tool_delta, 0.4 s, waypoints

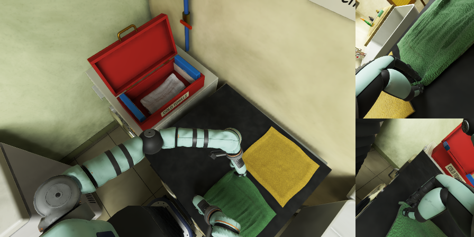R 26 824 11, -5 100 6, -62 -7 78, 2, tips 12 21 104, 18 35 103, 4 36 104. L 193 825 141, -2 100 2, -62 -3 79, 5, tips 14 -32 102, 18 -48 105, 4 -52 104. Base. Camera 1693, -6 90 43, 100 7 0

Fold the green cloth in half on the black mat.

R500500492486500500498t501516496i498495497m500497499 L499500491483499500495t501494498i500509497m500503500 B500500501
